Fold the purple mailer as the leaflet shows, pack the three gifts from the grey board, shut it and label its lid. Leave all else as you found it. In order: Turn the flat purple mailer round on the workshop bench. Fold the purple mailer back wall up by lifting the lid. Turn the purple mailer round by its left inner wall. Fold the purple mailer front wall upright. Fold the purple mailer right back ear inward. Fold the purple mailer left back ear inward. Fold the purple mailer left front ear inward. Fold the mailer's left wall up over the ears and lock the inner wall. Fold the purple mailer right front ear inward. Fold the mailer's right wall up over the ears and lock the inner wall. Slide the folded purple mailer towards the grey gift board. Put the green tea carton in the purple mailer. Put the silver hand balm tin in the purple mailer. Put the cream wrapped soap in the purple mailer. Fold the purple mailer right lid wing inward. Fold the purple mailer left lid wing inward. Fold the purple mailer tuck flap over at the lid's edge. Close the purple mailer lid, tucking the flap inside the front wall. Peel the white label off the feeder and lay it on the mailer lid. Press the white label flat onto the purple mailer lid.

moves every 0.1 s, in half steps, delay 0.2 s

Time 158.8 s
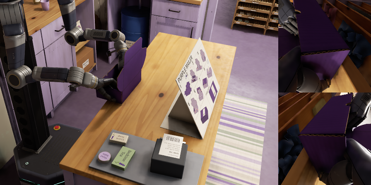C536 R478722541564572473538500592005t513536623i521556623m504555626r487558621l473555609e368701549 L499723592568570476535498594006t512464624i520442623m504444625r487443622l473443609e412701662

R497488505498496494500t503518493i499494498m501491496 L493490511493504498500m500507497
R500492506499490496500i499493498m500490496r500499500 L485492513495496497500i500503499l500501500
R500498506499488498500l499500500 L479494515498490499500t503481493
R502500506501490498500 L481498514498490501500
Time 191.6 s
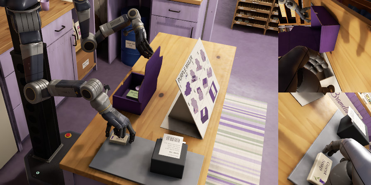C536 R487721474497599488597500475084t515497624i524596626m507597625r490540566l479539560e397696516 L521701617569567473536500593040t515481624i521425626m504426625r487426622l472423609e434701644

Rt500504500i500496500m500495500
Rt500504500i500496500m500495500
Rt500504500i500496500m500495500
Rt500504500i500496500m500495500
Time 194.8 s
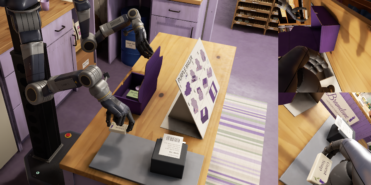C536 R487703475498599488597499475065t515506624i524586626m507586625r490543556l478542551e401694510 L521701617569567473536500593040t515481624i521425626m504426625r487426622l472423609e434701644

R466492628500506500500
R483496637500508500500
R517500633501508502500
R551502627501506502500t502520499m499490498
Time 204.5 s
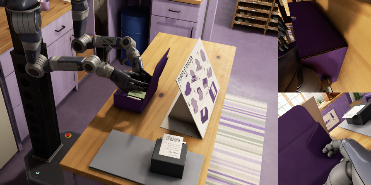C536 R509694540585538537540500408084t515497624i524597625m506596625r490541566l479539560e382696568 L520720574577559476534494594004t515465624i520445625m504445624r488446622l472448609e425701641

R496500501t500502500i500499500m500497500 Lt501476490i500513495m500502499
R479500494498488501500t500511500i500489500m500489500e482512462 Lt500490497i500506498m500501499r500501499
R462496486499474502500t500512500i499488500m500488500e469518432 Lt500501500i500499500m500499500r500499500l500499500
R455490484499468504500t500511500i499489500m500488500e474512441 Lt500502500i499498500m500498500r500498500l500498500
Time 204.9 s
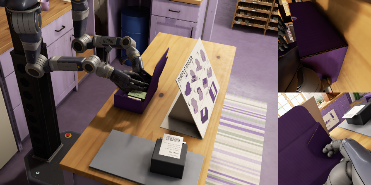C536 R509695540585538537540500408083t515498624i524597625m506595625r490541566l479539560e382696568 L520720574577559477533494594004t515465624i520445625m504445625r488446622l472448609e425701641

R455488482497464505500t500511500i500488500m500488500 Lt500502500i499497500m500497500r500497500l500498500
R461492468493458504500t500510500i500489500m500495500 L498500501t500502499i500496500m500495500r500496500l500495500
R465492454489454504500t500503500i500495500m500495500 Lt500508499i500489500m500489500r500492499l500488500
R468492443484448503500t500502500i500497500 Lt500517499i501486499m500484500r500482500l499481501
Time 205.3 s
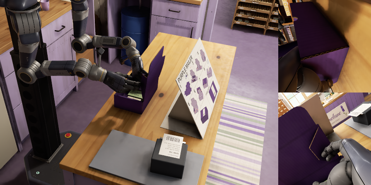C536 R499694537574541554559501419054t515512625i523582626m506580625r490541566l479539560e376699557 L520720574577559476534494594010t515469625i520443626m504443625r488444622l473447609e425701641

R467492433478444503500m500499500 Lt500521500i501480500m500481501r500477500l499477501
R466490429469446501500t500509499i500494499m500496499r500500499l500500499 L488476508497506505500t500515500i501482500m500485501r500483501l500481500
R470490436464448498500t500502500i500498500m500499500r500499500l500499500 L468432518499512523500m500490500r500489500l501487499
R479492458461450497500i500501500r500500501 L459402536505508538500t500502500i500494500m500495500l501493499
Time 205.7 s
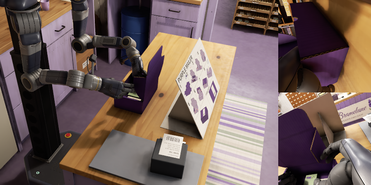C536 R491692525548550572585494448043t515517625i524575625m506575625r490541566l479539560e386701542 L520720574577559476534494594042t515484624i520428625m504426625r488426622l472427610e425701641

R490494486460454493500r500500501 L467396556512502540500i500498500
R497498503459458488500 L482418558512496538500
R497498511455458482500 L496456543506488540500
R493500512452460479500 L504480528498476542500
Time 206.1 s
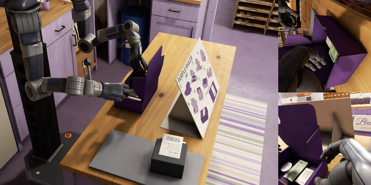C536 R486691515523570568597481486039t515520625i524574625m506574625r490540566l478539560e395699523 L513702581560576474540500592060t515491624i521416625m504416625r488416622l473413609e436701642

R490500514449462478500 L506488521493466544500
R488500516451464475500 L505490517490458543500
R487500519450464473500 L505492515487452540500
R482504518449466471500 L505494515484450538500
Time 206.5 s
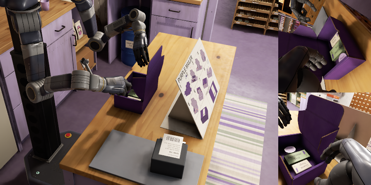C536 R485692516517588544592469526040t515519625i524574625m506574625r490540566l478539560e398697518 L512697589536591482522511597060t515491624i521416625m504416625r488415622l473413609e447698643

R480508517451466471500 L503496516482448537500
R480510517451468471500 L504498513482446537500
R478510517449470470500 L504498511482446537500
R477512515449472470500 L504498513480448537500
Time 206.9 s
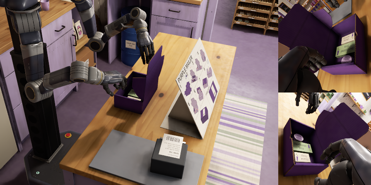C536 R482694519529594515573468561040t515519625i524574625m506574625r490540566l478539560e396698521 L513696592514597480479522595060t515491624i521416625m504416625r488415622l473413609e445699642

R479514515451474469500 L505498515480450537500
R483514513453478470500 L505498515478452538500
R486516510458482473500 L507498517477456541500
R496518514463486476500 L510498520477466541500
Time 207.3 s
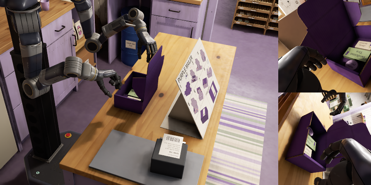C536 R478696521551585488551482584040t515519625i524574625m506574625r490540566l478539560e389701533 L513695594496595468437523575060t515491624i521416625m504416625r488415622l473413609e441700641

R509520522466492479500 L511500522475476541500
R532524528474496483500 L527500519471490542500
R557530529483498486500 L555500515465508542500
R563536521490500488500 L571500506465518536500
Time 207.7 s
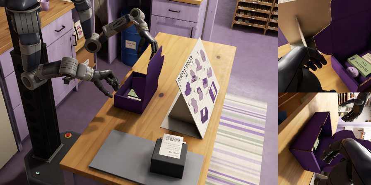C536 R479700524568568471540499592040t515519625i524574625m506574625r490540566l478539560e382701550 L515695598479583448415510551060t515491624i521416625m504416625r488415622l473413609e441700641

R549540502493500492500 L570502489469520528500
R534540488496500495500 L564504478474520525500
R528538483500500494500 L550502464477520520500
R527538486 L527504437481516514500
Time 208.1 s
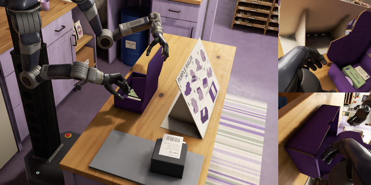C536 R491707527573559465540505592040t515519625i524574625m506574625r490540566l478539560e381701549 L528694598452557433419501559060t515491624i521416625m504416625r488415622l473413609e460693643

R523538487499500496500 L508506431490510509500
R512536492 L498504459497504503500
R501528498 L496500489
hold
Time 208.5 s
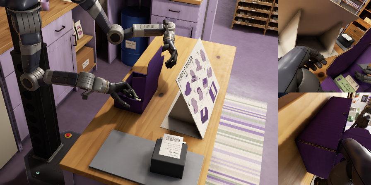C536 R498716524575556465540504592040t515519625i524574625m506574625r490540566l478539560e383701546 L535695586437541434427500569060t515491624i521416625m504416625r488415622l473413609e473685640

hold
R496512501501498502500
hold
hold
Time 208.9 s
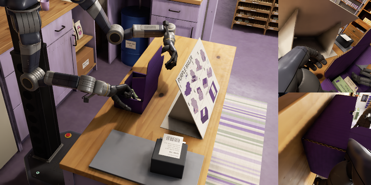C536 R499718524575556464540504591040t515519625i524574625m506574625r490540566l478538560e383701546 L535695585438541434427500569060t515491624i521416625m504416625r488415622l473413609e473685639

hold
R496514501t500503500i500498500m500498500
R496516501t500506500i500495500m500495500
hold
Rt500505500i500495500m500495500 L496498499
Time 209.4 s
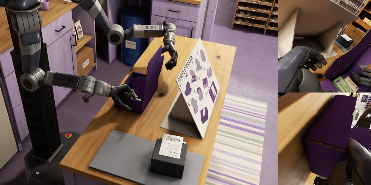C536 R499718524575556465540504592037t515521625i524573625m506573625r490540565l478538560e383701545 L535695585438541434427500569060t515491624i521416625m504416625r488415622l473413609e473685639

Rt500505500i500495500m500495500 L476500509497494503500
Rt500505500i500495500m500495500 L454502520495488506500
Rt500505500i500495500m500495500 L446502523497484503500
Rt500505500i500495500m500495500 L447502518499482502500
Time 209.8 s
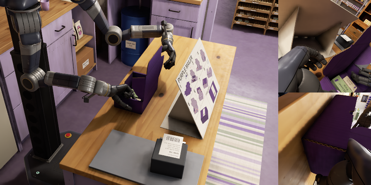C536 R499718524575556465540504592024t515527625i524567625m506566625r490541565l478538560e383701545 L532695587439539431425500566060t515491624i521415625m504416625r488415622l473413609e470687640

Rt500505500i500495500m500495500 L442506507499478502500i500502500
R496516501t499505500i500495500m500495500 L438508496498474501500
Rt499505500i500500499m501500500 L445506479500472500500
Rt500505500i500501500 L458502467500470500500i500503500
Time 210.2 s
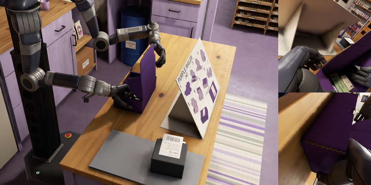C536 R499718524575556465540504592013t516533625i524561626m506561626r490540564l478538560e383701545 L520696590451537421415500553061t515491624i521414625m504415625r488415622l473413609e452697640

Rt501505498i499495499m500495498r500500502 L467496460500468500500
Rt502514494i498489497m499488495r500501500l501501498 L472492456500468500500
Rt503522490i497484495m499484493r500501498 L476492455500468500500i501503500
Rt503522490i498484494m499484493r500501497l501501497 L477492453501468502500i501504500
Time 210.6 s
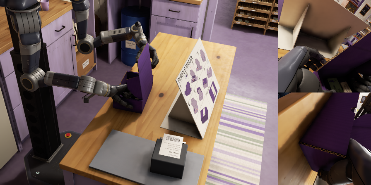C536 R499718524575556466539504592007t515539624i524561626m507561626r490540563l478538559e383701545 L513696583473538412404500530061t515491624i521414625m504415625r488415622l473413609e431701639

Ri498485494 L485492450499468502500m500503500
Rm498487493r500501497l501500498 L492494446498468501500i501505501
Rt503524489i497487495m498488494l500500498 L497498442500468500500i501505501
L501502443501470502500i500506501
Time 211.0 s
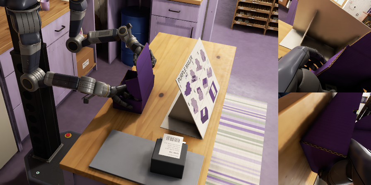C536 R498719523576556466539504592004t515538624i524557625m507557625r490541560l479540556e384701545 L512694575498537407400499502062t515491624i521414625m504414625r488415622l473413609e416701641

Ri498489496m500491496r500501497l500500498 L504504444501474502500i500508500m500504499
L506506446501476502500
Rt504527488m500493496l500501498 L510510443501478502500i499510500
L514514442502478501500i499511500m499502500
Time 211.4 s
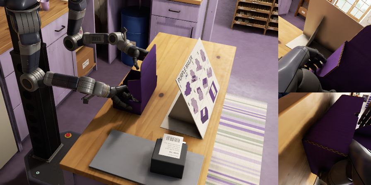C536 R498719522575556464540505591004t515536624i522556625m506555624r490543557l478540554e383701545 L514693567522537410403500477062t515491624i522411625m504416625r488415622l473413609e413700644

L513514448502480501500i499512500m499501501
Rm500495498l500501499 L508508464501490502500i499514500m500499501
hold
L497508484501504502500i499513499m501498500l498503501
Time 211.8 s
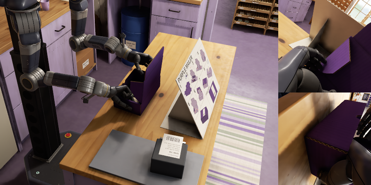C536 R498719522574556463542505591004t515535624i522555625m506553623r490543556l478541552e383701545 L518693559539537415409501459061t515491624i522412625m503418625r488415622l473411609e421701643

Ll498504501
L497508484m500499500l498505501
Li500504500l498505501
Rt503528487i499491496m500497498 Li501500500l498506502
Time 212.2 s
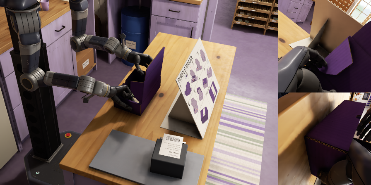C536 R498719522574556463542505591004t515535624i522555625m506553623r490543556l478541551e383701545 L518693558539537416409500458057t515491624i520423625m504416625r488415622l473410608e422701643

Li501498501l498507502
Li501497501l499508502
Li501496501l499509502
Li501495500l500510502
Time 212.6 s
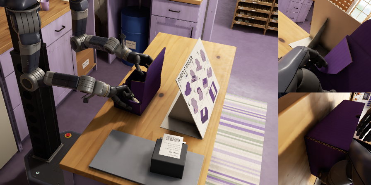C536 R498719522574556463542505591004t515535624i523555624m506554623r490543556l478542551e383701545 L518694558539538416409501459057t515491624i521423625m504416625r488415622l472409608e422701643

Li501494500
L498504499499512502500i501493500l500511502
R499512511500494500500 L494502514501524504500i500494500l500511502
L492496528501530502500i500495500l500510502
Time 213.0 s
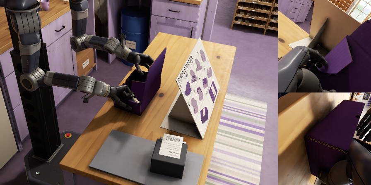C536 R498719522574556463542505591004t515535624i523555624m506554623r490543556l478541551e383701545 L518694559538538415408501460058t515491624i521419625m504416625r488415622l472410608e422701643

R499512511500494500500 L496492535502532499500l500500501
R499512511498494501500 L497490537504534499500l501494499
Rt503529487m499496499 L497490539508536498500l501494499
R499512509498494501500 L497490539509536495500i500501500l500496499
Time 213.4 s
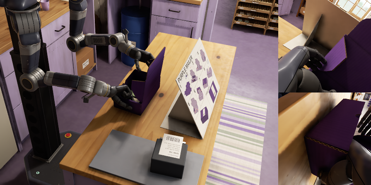C536 R498719523574556462542506591004t515536624i523556625m506555623r490543556l478541551e383701545 L516693565518540410402500481062t515491624i521413625m504416625r488415622l472419611e418701643

R498512507498496501500 L500492540509536495500i500502500
R497512505498496501500 L502494539509536495500i500503500
R497512503498496501500 L504494541510536493500
R497512503498496501500 L506496540512534492500
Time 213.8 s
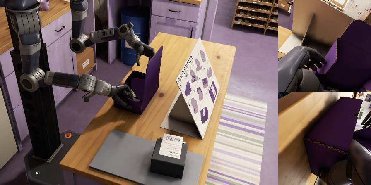C536 R499719524574556462541508591004t514537623i523557625m505556624r490543556l478542551e383701545 L515691574495545411400503508061t515491624i521414625m504416625r488415622l472414610e422701641

L508496539514532490500
L510498541515532487500e560492511
L512500538516530483500
L511502536514526483500
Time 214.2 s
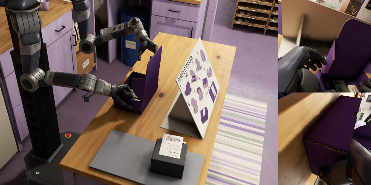C536 R499719524573556462540509591004t514537623i523557625m505556624r490543556l478542551e383701545 L516691584476554419406508533060t515491624i521415625m504416625r488415622l472413610e434701640

L506500521509516489500
hold
hold
hold
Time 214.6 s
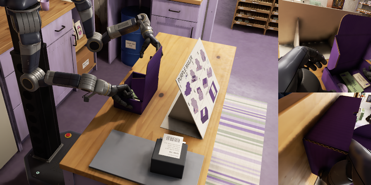C536 R499719524573556462540510591004t514537623i523557625m505556624r490543556l478542551e383701545 L518691590470563429414514549060t515491624i521415625m504416625r488415622l472413610e443699642

hold
hold
L499502496
hold
hold
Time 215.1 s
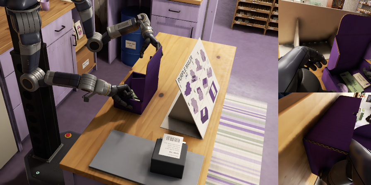C536 R499719524573556462540509591004t514537623i523557625m505556624r490543556l478542551e383701545 L518691590470563429414514548060t515491624i521415625m504416625r488415622l472413610e443699642

hold
R496514501498498501500 L498506494491498513500
R496516501496498501500 L497512490484496524500
R497518503496496501500t505527488i498488495 L493514485481496527500
R497520503496496501500t504525489m500490494 L490514480481494527500
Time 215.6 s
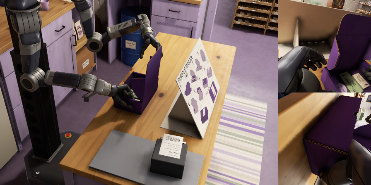C536 R499719524573556461541510591004t514538623i523557625m505556624r490543556l478542551e383701545 L518692589468560427413512548060t515491624i521415625m504416625r488415622l472413610e443699642

L486512475483488520500
L481508470487484512500
L476504468492476507500
L471502467495468504500
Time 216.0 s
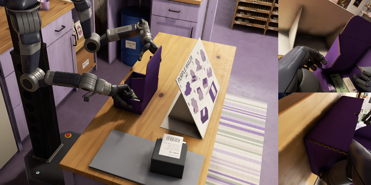C536 R499719524573556460540512591004t514537623i522557625m506556623r490543555l478542551e383701544 L516695585463543418409501542060t515491624i521415625m504416625r488415622l472413610e439700641

L472500464498466501500
L480498462500466500500
L492494461500466500500
L500492458500466500500
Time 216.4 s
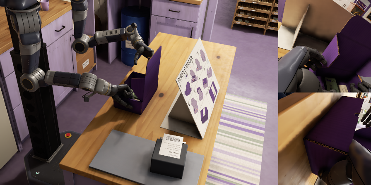C536 R499719524573556461540512591004t514537623i522557625m506556623r490543555l478542551e383701544 L511695578481538409402500521060t515491624i521415625m504416625r488415622l472413610e423701640

R496520501498498501500 L506494456500466500500
L507496456500466500500
L511498459500468500500
L513500460500472500500
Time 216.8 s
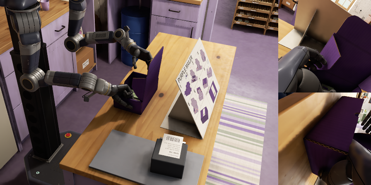C536 R499719524573556460540513591004t514537623i522557625m506556623r490543555l478542551e383701544 L512694569505538408400499494060t515491624i521417625m504416625r488415622l472413610e414700642

L517504459500472500500
L521506458500470500500i500498500
L519504465499474498500
L511500482i501498500
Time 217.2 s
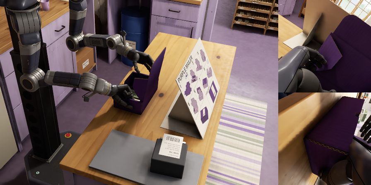C536 R499719524573556460540513591004t514537623i522557625m506556623r490543555l478542551e383701544 L515694560526538411404499472060t515491624i521417625m504416625r488415622l472413610e418701643

R497518503500498500500
L504500501
hold
hold
